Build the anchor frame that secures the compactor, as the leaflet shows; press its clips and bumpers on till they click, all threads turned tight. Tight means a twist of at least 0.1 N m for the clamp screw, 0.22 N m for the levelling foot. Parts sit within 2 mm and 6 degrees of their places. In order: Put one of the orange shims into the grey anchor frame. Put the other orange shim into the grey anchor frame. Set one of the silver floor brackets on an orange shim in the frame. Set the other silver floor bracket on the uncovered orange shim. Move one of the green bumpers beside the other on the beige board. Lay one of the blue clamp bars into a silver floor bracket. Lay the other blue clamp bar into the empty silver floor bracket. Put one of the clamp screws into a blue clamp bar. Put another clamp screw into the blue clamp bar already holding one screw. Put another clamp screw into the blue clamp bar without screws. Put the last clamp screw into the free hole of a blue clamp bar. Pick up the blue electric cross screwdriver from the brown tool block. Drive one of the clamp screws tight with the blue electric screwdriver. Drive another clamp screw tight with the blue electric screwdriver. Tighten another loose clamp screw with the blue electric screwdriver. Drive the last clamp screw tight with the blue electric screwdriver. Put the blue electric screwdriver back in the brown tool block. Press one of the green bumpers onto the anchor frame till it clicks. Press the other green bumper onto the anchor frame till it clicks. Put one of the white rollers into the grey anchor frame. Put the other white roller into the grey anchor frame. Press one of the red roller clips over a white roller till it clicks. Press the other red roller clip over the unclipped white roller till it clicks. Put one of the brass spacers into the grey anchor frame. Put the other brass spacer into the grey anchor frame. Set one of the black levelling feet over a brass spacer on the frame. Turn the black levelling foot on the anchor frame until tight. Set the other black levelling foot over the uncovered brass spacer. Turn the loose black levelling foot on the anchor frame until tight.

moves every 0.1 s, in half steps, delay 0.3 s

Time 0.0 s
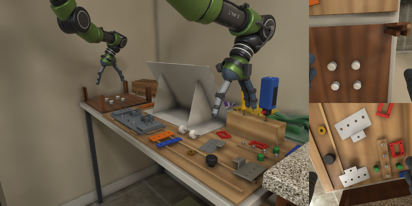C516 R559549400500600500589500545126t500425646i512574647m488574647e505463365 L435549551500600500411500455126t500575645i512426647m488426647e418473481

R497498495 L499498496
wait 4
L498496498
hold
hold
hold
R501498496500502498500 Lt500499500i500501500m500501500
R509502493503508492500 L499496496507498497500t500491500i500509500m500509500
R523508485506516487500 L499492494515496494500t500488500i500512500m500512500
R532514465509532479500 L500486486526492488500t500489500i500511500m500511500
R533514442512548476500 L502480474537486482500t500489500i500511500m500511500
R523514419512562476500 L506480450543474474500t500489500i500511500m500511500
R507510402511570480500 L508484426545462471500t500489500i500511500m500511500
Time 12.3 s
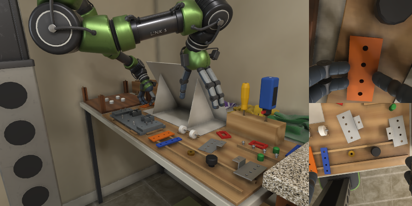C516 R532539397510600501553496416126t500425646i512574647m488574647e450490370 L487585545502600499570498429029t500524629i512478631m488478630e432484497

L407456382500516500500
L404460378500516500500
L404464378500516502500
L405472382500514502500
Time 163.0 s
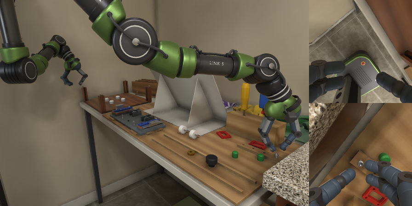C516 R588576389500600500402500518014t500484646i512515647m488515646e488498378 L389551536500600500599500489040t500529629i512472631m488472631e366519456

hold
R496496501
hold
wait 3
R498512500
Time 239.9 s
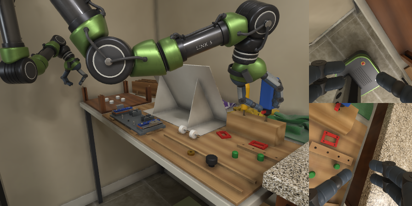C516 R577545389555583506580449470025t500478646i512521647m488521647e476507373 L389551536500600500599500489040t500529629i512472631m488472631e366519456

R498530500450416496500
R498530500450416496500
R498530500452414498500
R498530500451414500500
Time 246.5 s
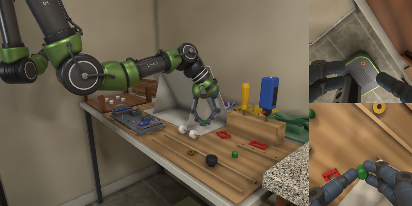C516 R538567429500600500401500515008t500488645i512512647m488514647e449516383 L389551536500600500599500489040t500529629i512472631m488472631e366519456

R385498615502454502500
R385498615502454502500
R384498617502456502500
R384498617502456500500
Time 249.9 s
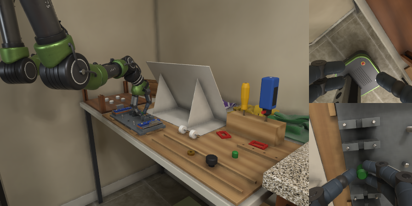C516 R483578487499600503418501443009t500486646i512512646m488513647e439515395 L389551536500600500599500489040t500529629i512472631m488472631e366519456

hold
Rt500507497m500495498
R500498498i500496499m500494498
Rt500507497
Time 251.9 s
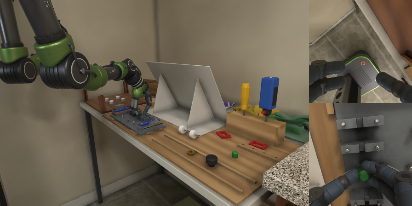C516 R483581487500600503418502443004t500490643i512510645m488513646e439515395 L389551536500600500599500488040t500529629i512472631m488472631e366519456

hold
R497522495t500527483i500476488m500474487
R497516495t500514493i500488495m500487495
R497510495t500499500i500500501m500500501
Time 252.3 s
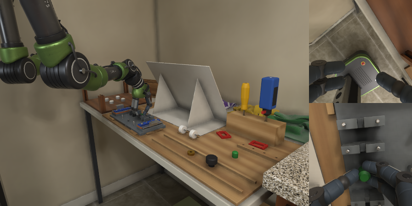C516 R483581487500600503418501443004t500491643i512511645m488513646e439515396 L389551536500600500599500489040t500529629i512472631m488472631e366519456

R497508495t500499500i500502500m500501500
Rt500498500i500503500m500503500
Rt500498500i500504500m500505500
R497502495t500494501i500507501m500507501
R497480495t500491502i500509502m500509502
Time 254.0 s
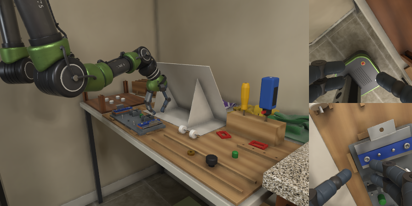C516 R506569460499600503405500470026t500478645i512521647m488521647e440518382 L389551536500600500599500489040t500529629i512472631m488472631e366519456

R603500374498542498500
R603500374498542500500
R603498374498542500500
R603498374496542499500
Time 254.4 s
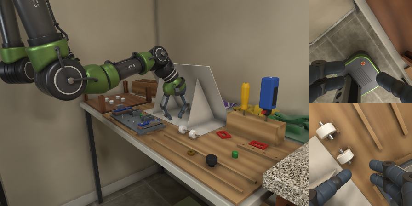C516 R522569441499600502400499492026t500478645i512521647m488521647e442518380 L389551536500600500599500489040t500529629i512472631m488472631e366519456

R601498374496540499500
R603498374496538497500
R601502374498536498500
R598512380498534498500
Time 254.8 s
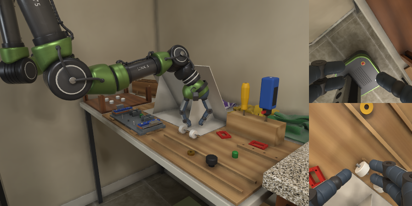C516 R539569421499600502401499515026t500478645i512521647m488521647e448517379 L389551536500600500599500489040t500529629i512472631m488472631e366519456

R588526390498532500500
R561538423498524500500
R533546455498516500500
R511536481
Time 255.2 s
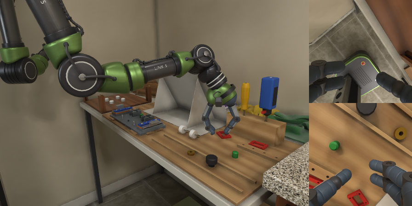C516 R555570402500600501406499534026t500478645i512521647m488521647e458514379 L389551536500600500599500489040t500529629i512472631m488472631e366519456

hold
hold
hold
R498500500
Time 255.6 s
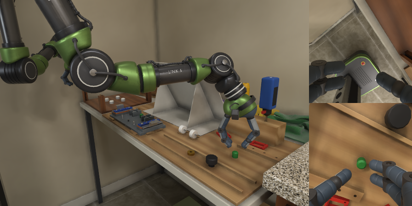C516 R561576395499600500409499542026t500478645i512521647m488521647e462513378 L389551536500600500599500489040t500529629i512472631m488472631e366519456

hold
R498508500
R496522499
R494532499
R494534499
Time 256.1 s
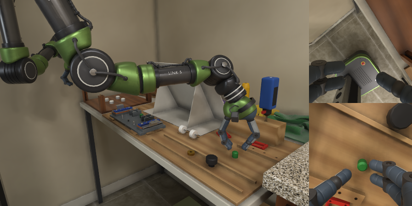C516 R561577395500600500410500543026t500478645i512521647m488521647e462513378 L389551536500600500599500489040t500529629i512472631m488472631e366519456

R496526499
hold
hold
hold
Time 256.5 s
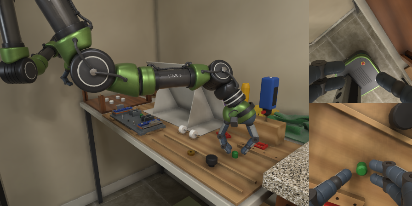C516 R560582395500600500409500543026t500478645i512521647m488521647e462513378 L389551536500600500599500489040t500529629i512472631m488472631e366519456

R498500498
hold
Rt500504500i500495500m500495500
Ri500494500
Rt500504500i500494500m500495500
Rt500504501i500494500m500494500
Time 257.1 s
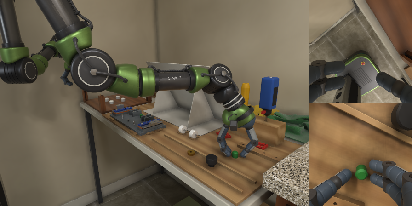C516 R561583395500600500409500543026t500478645i512521647m488521647e463513378 L389551536500600500599500489040t500529629i512472631m488472631e366519456

Rt500504501i500494500m500495500
Rt500505500i500494500m500494500
Rt500501500i500494500m500497500
Rt500503499i500498499m500498499
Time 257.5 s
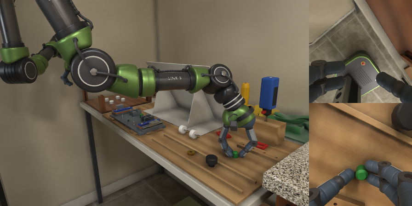C516 R561583395500600500409500543014t500483646i512514647m488514647e463513378 L389551536500600500599500489040t500529629i512472631m488472631e366519456

Rt500506498i500497498m500496498
Rt500509496i500496497m500494497
Rt500507497i500496498m500495498
hold
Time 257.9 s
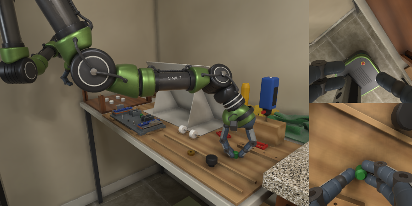C516 R561583395500600500409500543010t500484646i512511647m488513647e463513378 L389551536500600500599500489040t500529629i512472631m488472631e366519456

Ri500495498
hold
Rm500494498
Rt500506498
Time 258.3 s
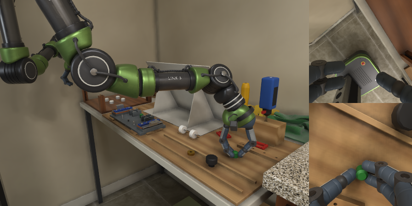C516 R561583395500600500409500543008t500486645i512511646m488513647e463513378 L389551536500600500599500489040t500529629i512472631m488472631e366519456

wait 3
R498498500
hold
hold
R498472500500496500500
R493446503500492500500
R472418522500486500500
R446410544500478500500
R416428572500472500500
R395456591500466500500t500507498m500493497
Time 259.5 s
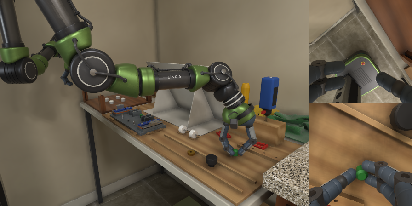C516 R560579395500600500409500540008t500486645i512511646m488513647e461514378 L389551536500600500599500489040t500529629i512472631m488472631e366519456

R381482603500464500500i500494498
R376494608500462500500
R376498608502462500500t500508497
R376500608502462500500
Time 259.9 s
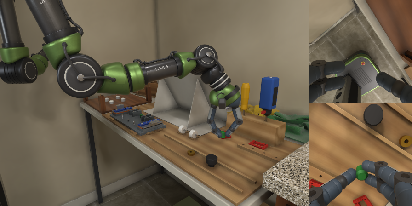C516 R548568406500600500404500526008t500486645i512511646m488512647e449517378 L389551536500600500599500489040t500529629i512472631m488472631e366519456

R376500608502460502500
R376500608502460502500
R376498608502458502500
R374500608502460500500
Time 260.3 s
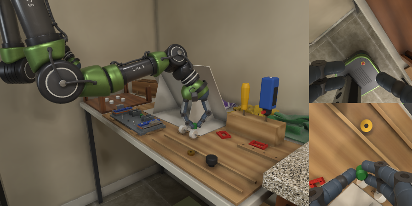C516 R528568423501600500400501506008t500486646i512510646m488512646e438519375 L389551536500600500599500489040t500529629i512472631m488472631e366519456

R374500608502460500500
R374500608500460502500
R376500608500460502500
R375500610500462502500
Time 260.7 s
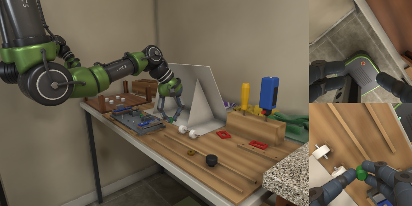C516 R509568440501600500401501484008t500486645i512510646m488512646e433519373 L389551536500600500599500489040t500529629i512472631m488472631e366519456

R375500610502462502500
R376502608502464502500
R380510605502466502500
R390524596502470500500
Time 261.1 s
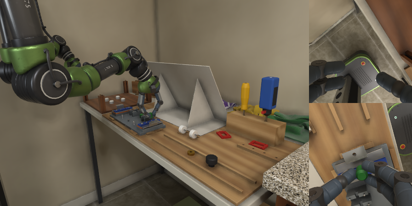C516 R489568457501600499407500463008t500486645i512510646m488512646e433519375 L389551536500600500599500489040t500529629i512472631m488472631e366519456

R420538568502478500500
R453548539502486500500
R482538513
hold
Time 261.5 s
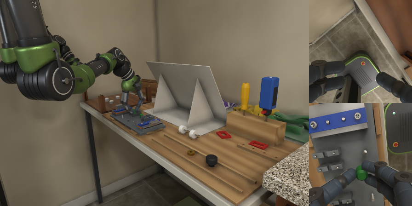C516 R471570473501600499415500447008t500486645i512510646m488512646e433518382 L389551536500600500599500489040t500529629i512472631m488472631e366519456

hold
hold
hold
R500500498
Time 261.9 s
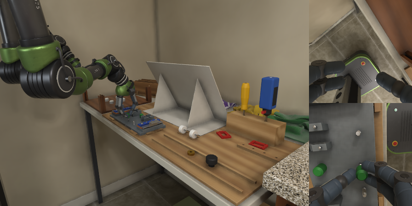C516 R467576477501600500418500443008t500486645i512510646m488512646e433518383 L389551536500600500599500489040t500529629i512472631m488472631e366519456

R503500496499500504500
R505502497497500506500
R505506497497500506500
R503508496
R501512496
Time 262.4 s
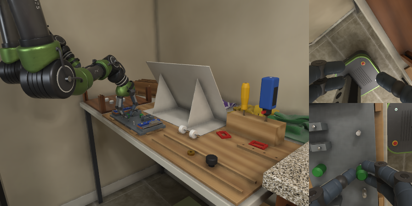C516 R467576477499600500418499443008t500486645i512510646m488512646e433518383 L389551536500600500599500489040t500529629i512472631m488472631e366519456

R501512496
R498512498
R498512498
R498512498
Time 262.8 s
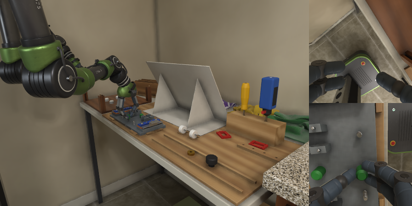C516 R468577477498600498418497443008t500486645i512510646m488512646e433518384 L389551536500600500599500489040t500529629i512472631m488472631e366519456

R500510498
R500508498
hold
hold
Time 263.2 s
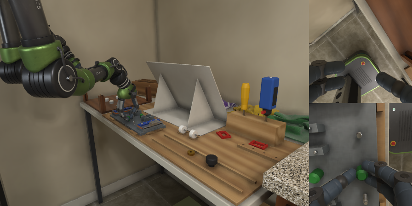C516 R468579477498600498418497443008t500486645i512510646m488512646e433518384 L389551536500600500599500489040t500529629i512472631m488472631e366519456

hold
R498504498t500515493i500488495m500486494
R499510496t500526486i500480490m500478489
R499514496t500532480i500474486m500472485
R499520496
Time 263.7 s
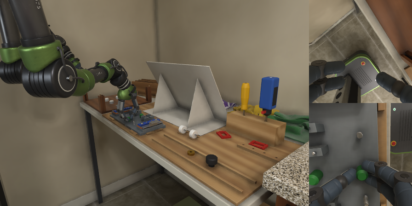C516 R468580477498600499418497443007t500487645i512510646m488512646e433518384 L389551536500600500599500489040t500529629i512472631m488472631e366519456

R497522495t500530482i500476487
R497522495i500481490m500471485
R495524495i500492496m500473486
R495526493t500527483i500493496m500473487
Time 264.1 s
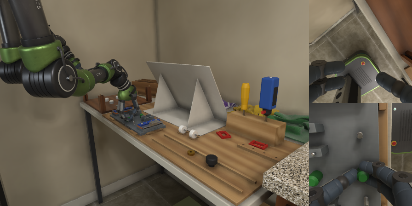C516 R468581477498600499418497443001t500490643i512503644m488512646e433518384 L389551536500600500599500489040t500529629i512472631m488472631e366519456

hold
hold
hold
R495518493t500521488i500496497m500479492
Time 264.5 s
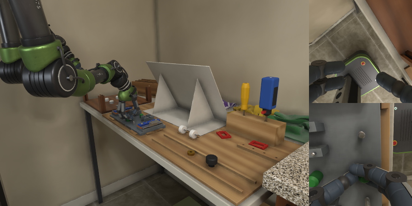C516 R468582477498600499418498443000t500491642i512493638m488513645e433518384 L389551536500600500599500488040t500529629i512472631m488472631e366519456

R495512491t500507497i500499499m500492498
R495510491t500499500i500501500m500500501
Rt500498500i500503501m500502500
R495510493t500497500i500505501m500503500
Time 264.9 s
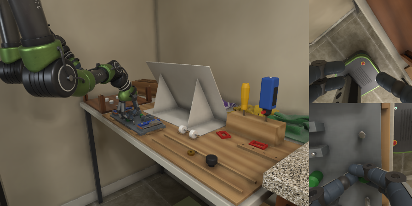C516 R468582477497600499418497443000t500491642i512492638m488513645e433518384 L389551536500600500599500489040t500529629i512472631m488472631e366519456

R495508493t500496500i500507501m500504500
R495500493t500495502i500522507m500507502
R495488493t500493503i500530510m500509503
R495478493t500492503i500537511m500510503
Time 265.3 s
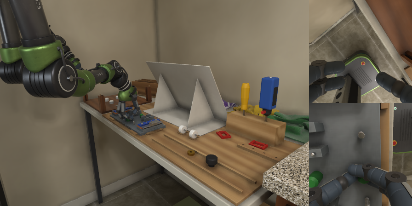C516 R468582477497600499418497443000t500489642i512492636m488514644e433518384 L389551536500600500599500489040t500529629i512472631m488472631e366519456

R494470497t500494502i500532508m500508502
R498474498i500510502m500499500
Ri500495500m500495500
R500492498i500490499
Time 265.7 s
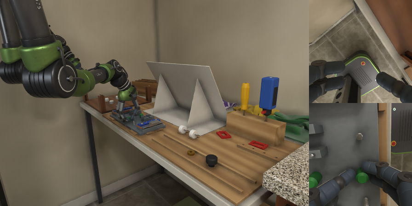C516 R468580476497600499418497443023t500482644i512522646m488523647e433518383 L389551536500600500599500489040t500529629i512472631m488472631e366519456

Ri500492499
hold
hold
R500494500
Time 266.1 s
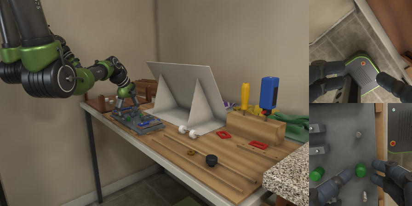C516 R467577476498600498418497443024t500480645i512522647m488520647e433518383 L389551536500600500599500489040t500529629i512472631m488472631e366519456

R500490502502500500500
hold
hold
hold
